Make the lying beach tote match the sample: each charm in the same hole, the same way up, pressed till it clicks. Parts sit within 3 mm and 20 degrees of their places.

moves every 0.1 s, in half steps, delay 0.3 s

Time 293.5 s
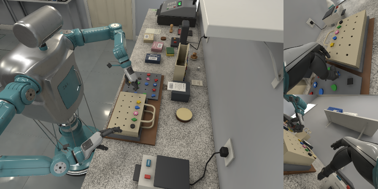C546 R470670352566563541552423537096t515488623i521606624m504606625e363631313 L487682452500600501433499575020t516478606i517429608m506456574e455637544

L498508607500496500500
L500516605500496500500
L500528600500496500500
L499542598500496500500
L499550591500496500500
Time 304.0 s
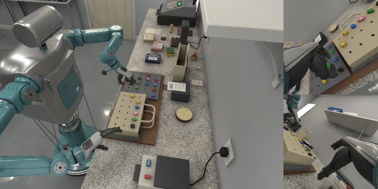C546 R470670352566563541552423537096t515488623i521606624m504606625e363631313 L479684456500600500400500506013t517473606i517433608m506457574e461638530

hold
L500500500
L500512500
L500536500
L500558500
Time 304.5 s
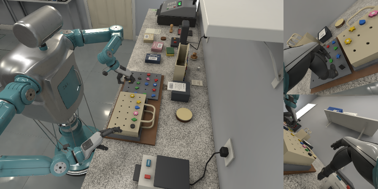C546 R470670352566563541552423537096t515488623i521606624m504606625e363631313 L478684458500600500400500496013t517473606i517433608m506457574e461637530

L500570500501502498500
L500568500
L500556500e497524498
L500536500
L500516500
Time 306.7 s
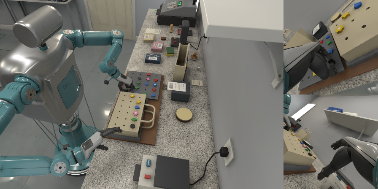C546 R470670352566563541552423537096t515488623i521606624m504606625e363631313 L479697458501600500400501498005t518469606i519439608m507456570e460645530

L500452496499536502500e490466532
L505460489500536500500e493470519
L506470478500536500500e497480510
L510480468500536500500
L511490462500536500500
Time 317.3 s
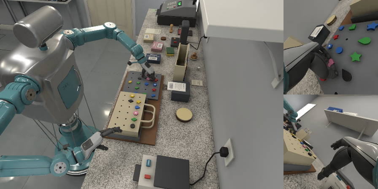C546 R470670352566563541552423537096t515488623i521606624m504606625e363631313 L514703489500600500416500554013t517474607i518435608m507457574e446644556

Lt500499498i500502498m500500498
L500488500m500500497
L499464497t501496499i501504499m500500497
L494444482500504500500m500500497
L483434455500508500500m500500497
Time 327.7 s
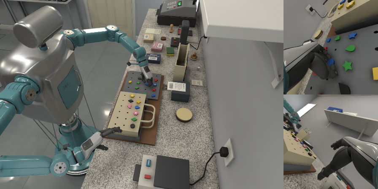C546 R470670352566563541552423537096t515488623i521606624m504606625e363631313 L511703477500600500440500580011t517473607i518437609m507456574e450646550

L499454495m500500497
L491436473i500504499m500500497
L480428448i501504499m500500497e515464483
L474432431m500500497
L471442421
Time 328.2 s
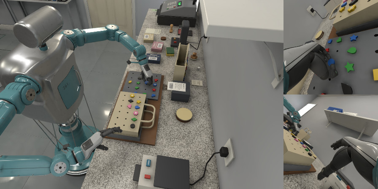C546 R470670352566563541552423537096t515488623i521606624m504606625e363631313 L511697476500600500440500580010t517472606i518436608m507456571e451643550

L467460415m500500497
L466476409
L465490404e527488439
L465498404498498499500e526490434
L465502404
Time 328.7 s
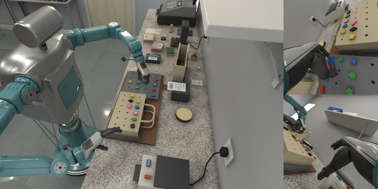C546 R470670352566563541552423537096t515488623i521606624m504606625e363631313 L503682456500600500440499580010t517472607i518436608m507456566e458637538

L465502404
L465502404
L465502404
L465502404e508494414
L464504406e502494415
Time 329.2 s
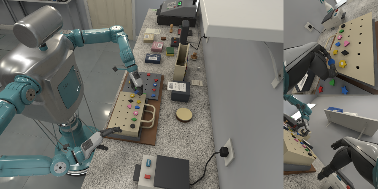C546 R470670352566563541552423537096t515488623i521606624m504606625e363631313 L494682430500600500439500579010t517472607i518436608m507456565e464636519

L469510420e498500426
L475514438
L486510466
hold
hold
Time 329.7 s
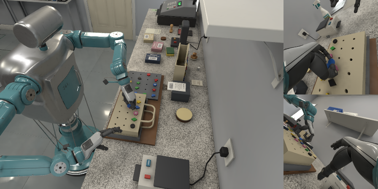C546 R470670352566563541552423537096t515488623i521606624m504606625e363631313 L485683407500600500439500579010t517472607i518436608m507456565e464636498

hold
hold
hold
L500502500
L500508500501500503500
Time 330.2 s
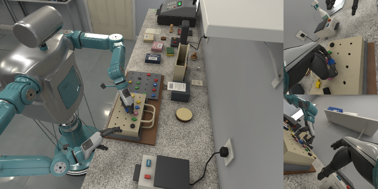C546 R470670352566563541552423537096t515488623i521606624m504606625e363631313 L484684404500600500439500579010t517472607i518436608m507456565e464636497

L500512500
L500510500
L500510500
L500510500
L500510500
L500510500
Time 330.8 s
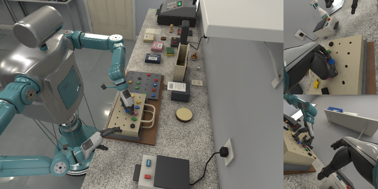C546 R470670352566563541552423537096t515488623i521606624m504606625e363631313 L484686404499600500439499579010t517472607i518436608m507456565e464637496

L500508500
L502504501
hold
L502502501502500501500
hold
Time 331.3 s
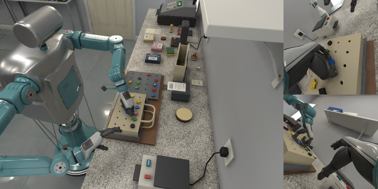C546 R470670352566563541552423537096t515488623i521606624m504606625e363631313 L484688404499600500439499579010t517472606i518436608m507456565e464639496

hold
Lt500499499i500503499
Lt500499500i500501500
Lt500501500i500499500
Lt499502500i500498500
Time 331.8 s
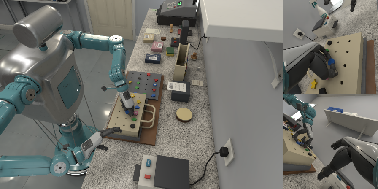C546 R470670352566563541552423537096t515488623i521606624m504606625e363631313 L484689404498600501439498579010t518472606i518436608m507456565e464639496

Lt499503500i500498500
Lt499504500i500497500
Li500497500
Lt500501500i499497499m500500503
L498492499m500500506
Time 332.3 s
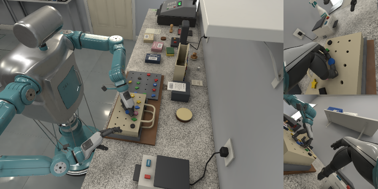C546 R470670352565563541552423537096t515488623i521606624m504606625e363631313 L484689404498600501439498579014t517475606i518434609m507456565e464639496

L498480499t500499500m500500506
L497474505m500500505
L491482515504500500500m499500503
L485492524506500501500
L482500526m500500502
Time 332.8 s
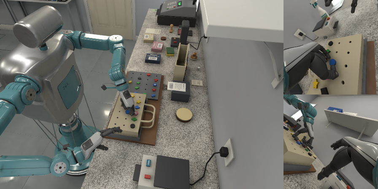C546 R470670352566563541552423537096t515488623i521606624m504606625e363631313 L484686404499600501439499579017t517476606i517431608m507456572e464637497

L487506522m500500501
L493516512
L498524503
L500526500
L500530500i500500501
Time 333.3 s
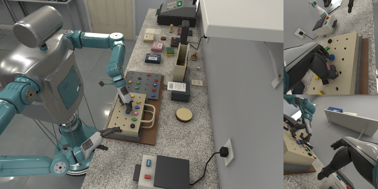C546 R470670352566563541552423537096t515488623i521606624m504606625e363631313 L480686410498600503439496579017t517475606i517431608m506456574e464637501

L499538502
L498540503i499498504e499510497
Li499497505
Li498496507
Li498495508
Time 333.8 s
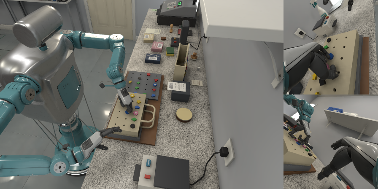C546 R470670352566563541551423537096t515488623i521606624m504606625e363631313 L481688409500600500439500579015t517475606i518434603m506456574e464638502

Li498494508
L495514504t500503500i498490508
L495472504i498488508
L508450517507496504500i498488507
L533460541503490502500i499495501
L553488567502482501500i501504497
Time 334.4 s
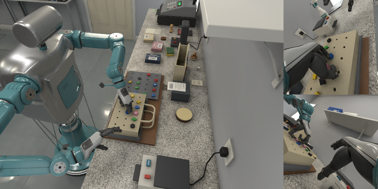C546 R470670352566563541552423537096t515488623i521606624m504606625e363631313 L480686410499600502439498579020t517477606i517428610m506456574e464637502

L566504580500478500500i501506496e499498560
L570506585500476500500i501505497e496498561
L571506587500476500500e493500561
L571506587500476500500
L572506586502476501500
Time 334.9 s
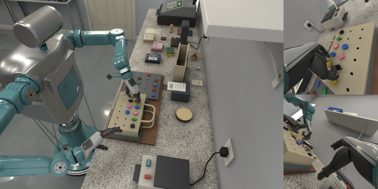C546 R470670352565563541552423537096t515488623i521606624m504606625e363631313 L494682427497600502427496568021t517478606i517427608m506456574e464634515

L570506585502476501500
L569506586500476500500
L569506584501476498500
L566504580501476498500e492496525
L552504562501482498500
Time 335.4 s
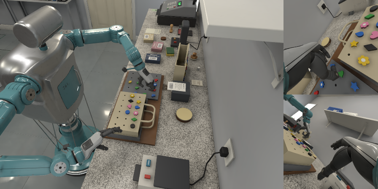C546 R470670352566563541552423537096t515488623i521606624m504606625e363631313 L513683450496600502414496551021t517478606i517428608m506456574e462636527

L525502532
L506502509500498500500
hold
hold
L498526499
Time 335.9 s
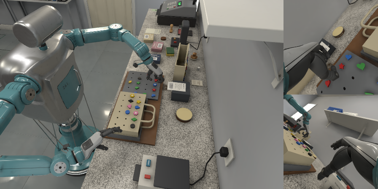C546 R470670352566563541552423537096t515488623i521606624m504606625e363631313 L523684463496600502408496539021t517478606i517428608m506456574e460635531

L499552497500498500500
L499570497
L498572499
L497562501
L500546500
L500524500
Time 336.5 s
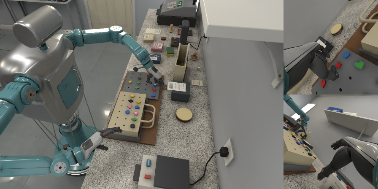C546 R470670352565563541552423537096t515488623i521606624m504606625e363631313 L523695462496600502408496538021t517478606i517428608m506456574e460642531

L500508500
hold
hold
Lt500498500i501505500
hold
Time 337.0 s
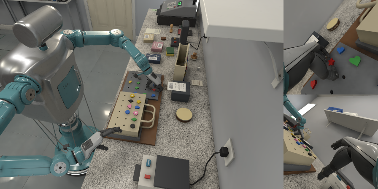C546 R470670352566563541552423537096t515488623i521606624m504606625e363631313 L523703462496600502408496538021t517478606i517428608m506456574e460645530

Lt500496500i500505500
Li500505500
Lt500497500i500505500
Lt501497500i501505500
Lt500501499i500501499
Lt500499499i500502498m500500498
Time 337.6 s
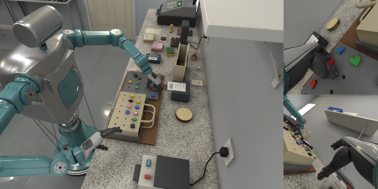C546 R470670352566563541552423537096t515488623i521606624m504606625e363631313 L523703462496600502408496538014t517475606i517435608m506456574e460645530

L500486500t500498499i500503498m500500497e502486501
L498462499t500497499m500500497e502474504
L495432492500502500500m500500497
L490412482500508500500i501504499m500500497
L478414463500514500500m500500497
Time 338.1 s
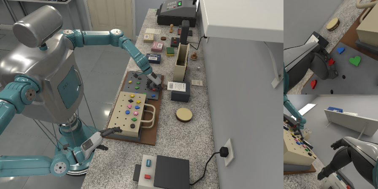C546 R470670352565563541552423537096t515488623i521606624m504606625e363631313 L523701462496600502408496538012t517474606i518436608m506456572e460642531

L461438437500516500500m500500497
L451464419500514500500e512478461
L446486409500514500500m500499498e512486453
L444500407500514500500e512494446
L444502407500514500500
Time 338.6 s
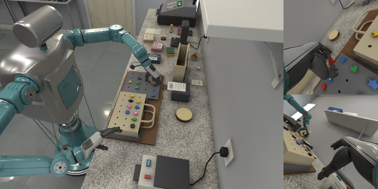C546 R470670352566563541552423537096t515488623i521606624m504606625e363631313 L517682452497600502412496547012t517473606i518436608m506456567e462634526

L442502406500514500500
L443502405500514500500
L443502405499514502500
L443502405499514502500e498496426
L444502407500514500500e494494421
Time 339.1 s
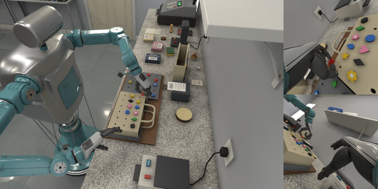C546 R470670352566563541552423537096t515488623i521606624m504606625e363631313 L502682427497600503419496558012t517473606i518436608m506455566e464634510

L444502407500514500500e489498421
L447508414500514500500e486504423
L455514428498512499500
L471514452498508499500
L487508478
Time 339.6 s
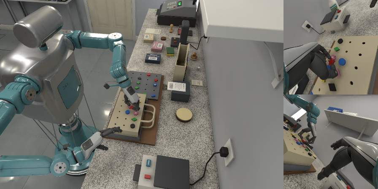C546 R470670352565563541552423537096t515488623i521606624m504606625e363631313 L486682402497600503427496568012t517473606i518436608m506455566e462634489

L498502496
hold
hold
hold
hold
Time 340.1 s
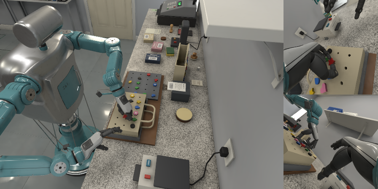C546 R470670352566563541552423537096t515488623i521606624m504606625e363631313 L481685394498600503430496572012t517473606i518436608m506455566e461635483

L502502501500494500500
L504506500500488500500
L503508499500490500500
L500510500
L500510500
L500510500
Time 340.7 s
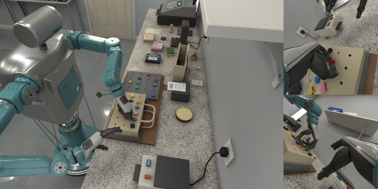C546 R470670352566563541552423537096t515488623i521606624m504606625e363631313 L482685394497600503427496568012t517473606i518436608m506455566e460635483

L500510500
L500508500
L500506500
Lt500499500
hold
